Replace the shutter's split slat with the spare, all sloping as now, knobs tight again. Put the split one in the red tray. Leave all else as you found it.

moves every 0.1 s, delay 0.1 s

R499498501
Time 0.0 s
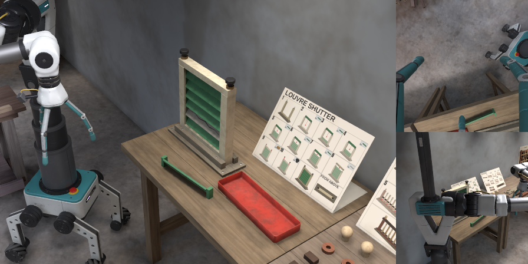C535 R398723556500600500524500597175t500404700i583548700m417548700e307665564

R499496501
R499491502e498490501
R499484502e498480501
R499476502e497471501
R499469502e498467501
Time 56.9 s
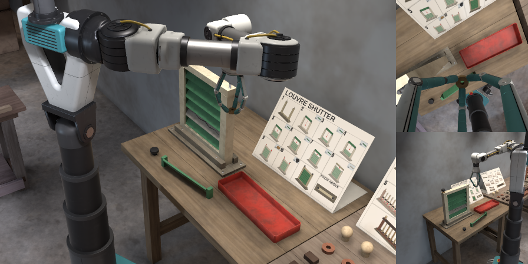C535 R531729608500600500459500409021t500484698i515509698m485509699e546636520

R490557456
R487558458
R486558461
R485559462
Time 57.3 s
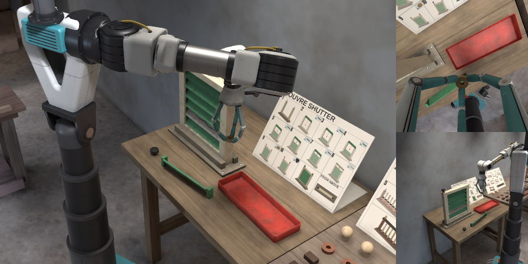C535 R528748593500600500459500409021t500484698i514509698m484509699e543641510

R484560463
R484560463
R483560463
R484560464i479488491m525487489e496521498
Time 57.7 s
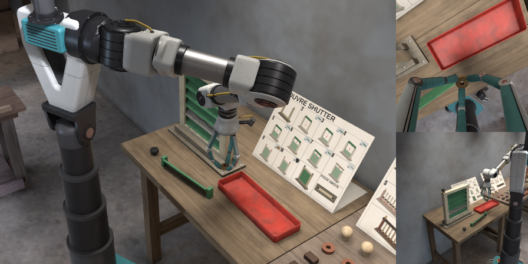C535 R524768581500600500459500409021t500484698i514509698m484509699e542645507

R484560466
R487559470
R490554479
R494547488
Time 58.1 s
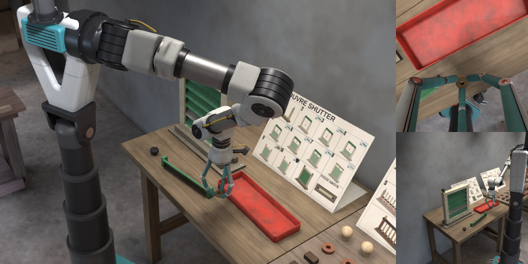C535 R519788570500600500459500409021t500484698i514509698m485509699e541653508

R496534495
R498522498t500511497i483492494m519489492
R498511499t500504499i494497498m507496498
Rt500499500i501500500m499500500
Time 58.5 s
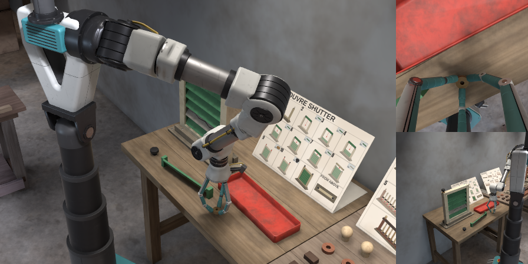C535 R518802567500600500459500409021t500484698i515509698m485509699e541659513

R499501500t500499500i501501500m499501500
Rt500498500i501501500m499501500
Rt500498500i502501500m499501500
Rt500494500i505503500m495503500
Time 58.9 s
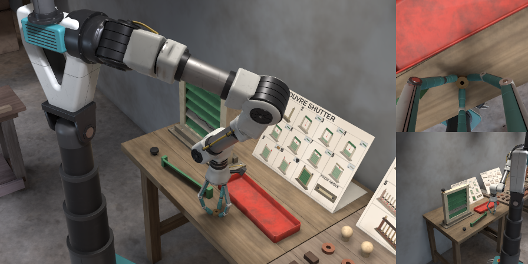C535 R518803567500600500459500409025t500482698i516510699m482510700e541660514

Rt500492501i507504501m493504500
Rt500493501
Rt500496501
hold
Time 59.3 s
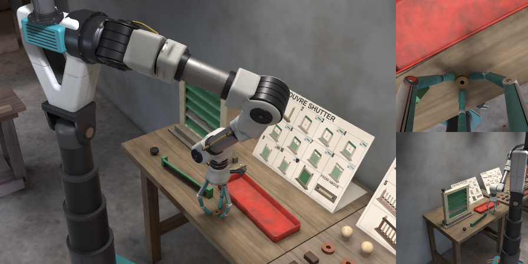C535 R518803567500600500459500409040t500474699i523513699m476514700e541660514

Rt500499500i501500500
Rt500499500
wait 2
R499496500
R499493500
R499487500
R499480501t500497500i503502500m498501500
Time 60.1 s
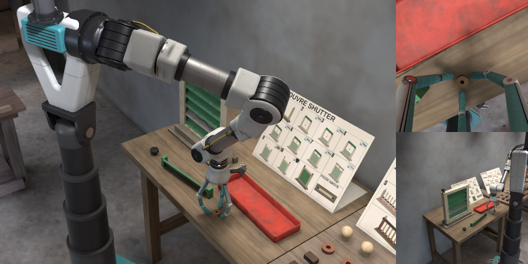C535 R518803567500600500459500409043t500472699i524514700m475514700e541660513

R497465506500505500500t500495500i504503500m496502500
R495451513500513500500t500496500
R490445526500531500500m498501500
R487445537499546500500
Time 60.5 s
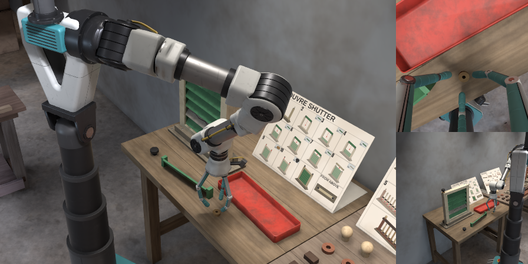C535 R518793569500600500454500411051t500468699i528516700m472516700e541655509

R485449546499557500500e506494513
R484451549499562500500e507498522
R483452551500563499500e508499527
R483452551500564499500
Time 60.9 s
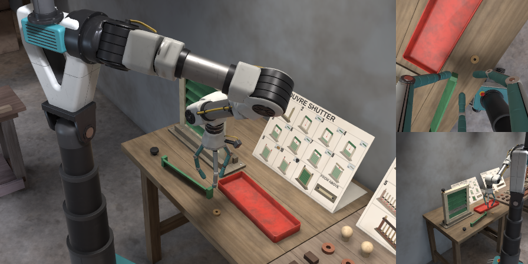C535 R514776582500600500413500450052t500467699i528517700m472516700e542653512

R483451551500564500500
R483451552500564500500
R483452551500563500500
R483452551500563500500
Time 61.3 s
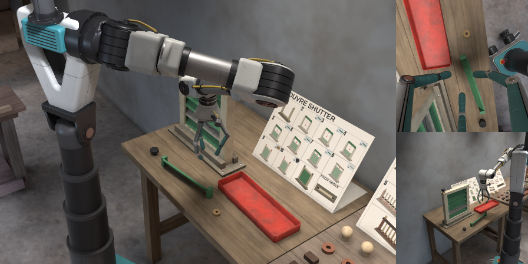C535 R509760599500600500402500521052t500467699i528517700m472516700e545654523

R483452551500564500500e504496543
R483452551500564500500
R483452551500564500500
R483452551500564500500
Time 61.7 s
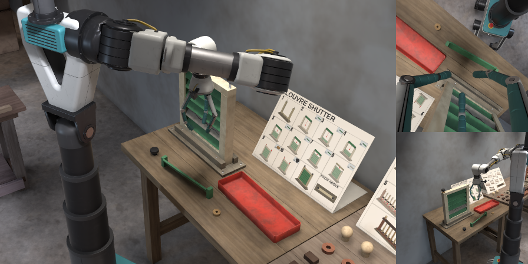C535 R504745616500600500440500580052t500467699i528517700m472516700e546653538

R483452551500564500500e497491548
R483452552500564500500e494489551
R483452552500564500500e492487551
R483453553500564500500e489487551
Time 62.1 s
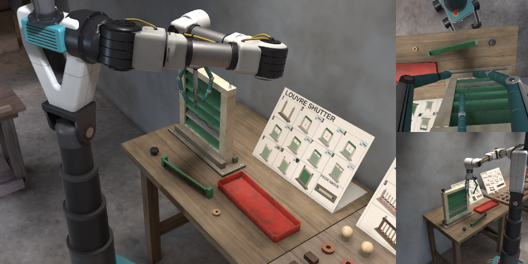C535 R499729633500600500509500600052t500467699i528517700m472516700e545651555

R484456554500565500500e486488551
R485459557500565499500e483487552
R486464559500566499500e480487552
R486467562501566499500e476487553
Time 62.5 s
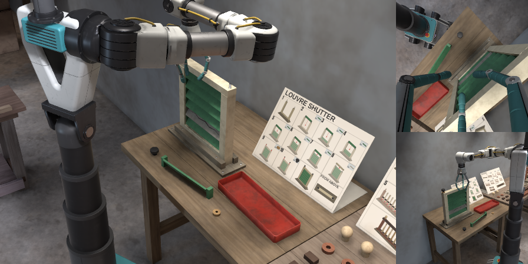C535 R494715651500600499574501568052t500467699i528517700m472516700e541647574

R488472564501566499500e473487552
R488476566501566499500
R490480566501564499500
R491484563501560499500
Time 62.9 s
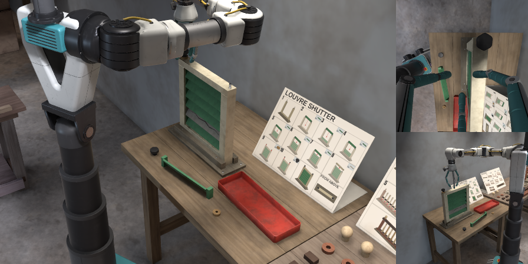C535 R491705673500600499600500499052t500467699i528517700m472516700e532642592

R493489552501549499500
R495493537501536499500
R497496521501521499500
hold
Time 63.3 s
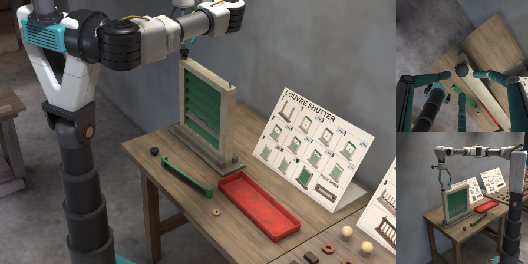C535 R488701691500600499582499443052t500467699i528517700m472516700e520640606

hold
hold
hold
hold
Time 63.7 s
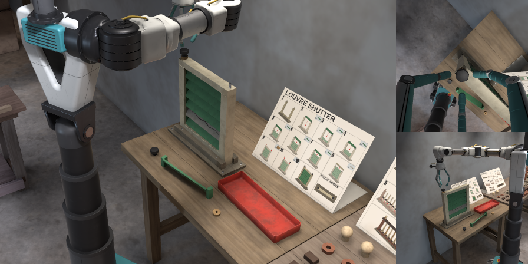C535 R488701694500600499577499436052t500467699i528517700m472516700e519640608

hold
hold
R497499499
hold
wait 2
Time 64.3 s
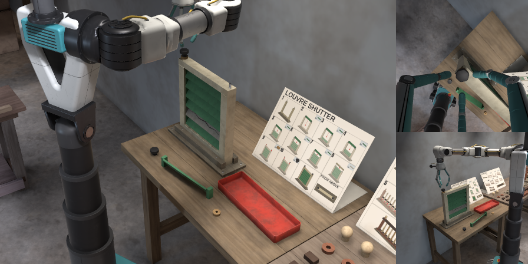C535 R488701693500600499577499436052t500467699i528517700m472516700e519640608

hold
R499503500t500501500i498498500m502499500
R499508500t500512498i484490496m516491496
R500516500501500500500t500502500i498499500m502499500
R500522500t500511498i487493497m513492497e502510497
R500523500t500496501i507504502m493504502
